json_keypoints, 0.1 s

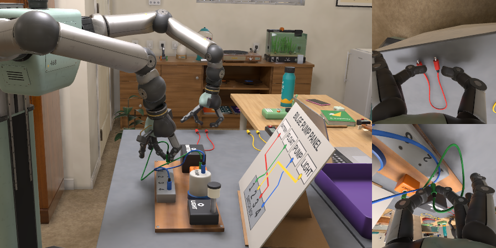R 560 -133 93, 8 33 -94, -96 26 1, 5, tips 0 -13 144, 23 79 145, 0 10 147, -23 78 145. L 546 430 29, -12 -2 -99, 99 9 -12, 26, tips 0 23 128, 23 -101 131, 0 -21 131, -23 -101 131. Base. Camera 953 -1317 551, -26 92 -28, 96 28 3
{"right": {"points": [550.1, -173.4, 205.5, 572.3, -136.6, 92.8, 548.1, -130.0, 92.9], "thumb": [0.0, -13.1, 144.2], "index": [23.0, 79.0, 145.0], "middle": [0.0, 9.8, 146.9], "ring": [-23.0, 77.7, 145.4]}, "left": {"points": [560.4, 431.8, 148.5, 568.7, 431.8, 26.5, 522.9, 427.6, 32.2], "thumb": [0.0, 23.0, 128.5], "index": [23.0, -100.8, 130.9], "middle": [0.0, -21.1, 130.6], "ring": [-23.0, -101.0, 130.7]}, "base": [0.0, 0.0, 0.000]}

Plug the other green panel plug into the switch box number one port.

{"right": {"points": [550.1, -173.6, 205.7, 569.8, -136.1, 93.0, 550.5, -130.9, 93.1], "thumb": [0.0, 17.4, 125.6], "index": [23.0, 78.7, 145.2], "middle": [0.0, -36.1, 110.4], "ring": [-23.0, 77.3, 145.6]}, "left": {"points": [560.1, 431.4, 143.3, 568.7, 431.6, 21.4, 522.9, 427.4, 27.0], "thumb": [0.0, 22.9, 128.5], "index": [23.0, -102.7, 129.0], "middle": [0.0, -21.5, 130.5], "ring": [-23.0, -103.4, 128.4]}, "base": [0.1, 0.0, 0.000]}
